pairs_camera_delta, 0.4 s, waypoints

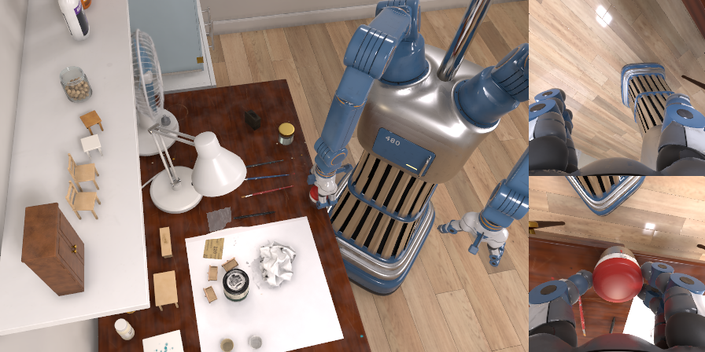R 172 47 1446, -3 54 84, 30 81 -51, 53, tips 0 -39 115, 16 36 117, -15 37 117. L 528 169 1197, -3 54 84, -83 -48 28, 115, tips 0 72 116, 15 -71 117, -15 -71 117. Camera 1292, 3 -54 -84

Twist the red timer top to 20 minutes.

R: position x=+0 y=+1 z=-2 rotation rx=+0.0 ry=+0.0 rz=-0.1 grip=-14 thumb thumb_x=+0 thumb_y=+1 thumb_z=+0 index index_x=-1 index_y=-1 index_z=+0 middle middle_x=+0 middle_y=+0 middle_z=+0 | L: position x=+0 y=+1 z=+0
